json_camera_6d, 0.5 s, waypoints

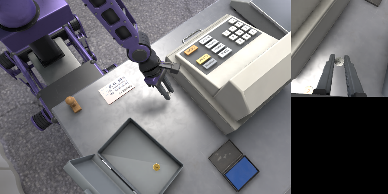R 85 -13 748, 43 51 74, -43 84 -33, 21. Camera 766, 1 -35 -94
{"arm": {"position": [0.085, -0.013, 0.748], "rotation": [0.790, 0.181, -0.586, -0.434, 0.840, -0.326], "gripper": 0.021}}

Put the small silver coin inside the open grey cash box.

{"arm": {"position": [0.017, 0.074, 0.671], "rotation": [0.697, 0.315, -0.644, -0.603, 0.743, -0.289], "gripper": 0.000}}
